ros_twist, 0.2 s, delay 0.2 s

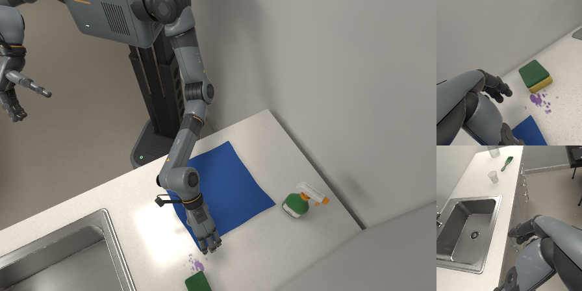R 476 -66 1264, 33 69 -65, 61 -68 -41, 96, tips 17 -13 122, 29 106 124, 6 107 125, -18 107 121. L 640 485 987, 16 7 -99, -65 -74 -16, 83, tips 17 3 124, 28 -95 125, 6 -96 125, -17 -96 121. Camera 781 560 1890, -47 -11 -88, -28 96 3

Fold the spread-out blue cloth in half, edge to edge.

right_twist: {linear: {x: 0.000, y: 0.000, z: 0.000}, angular: {x: 0.00, y: 0.00, z: 0.00}}
right_gripper: {position: 0.096}
right_thumb: {thumb_x: 0.000, thumb_y: 0.000, thumb_z: 0.000}
right_index: {index_x: 0.000, index_y: 0.000, index_z: 0.000}
right_middle: {middle_x: 0.000, middle_y: 0.000, middle_z: 0.000}
right_ring: {ring_x: 0.000, ring_y: 0.000, ring_z: 0.000}
left_twist: {linear: {x: 0.000, y: 0.004, z: -0.057}, angular: {x: -0.08, y: 0.19, z: 0.02}}
left_gripper: {position: 0.056}
left_thumb: {thumb_x: 0.000, thumb_y: -0.013, thumb_z: 0.001}
left_index: {index_x: 0.000, index_y: 0.000, index_z: 0.000}
left_middle: {middle_x: 0.000, middle_y: 0.000, middle_z: 0.000}
left_ring: {ring_x: 0.000, ring_y: 0.000, ring_z: 0.000}
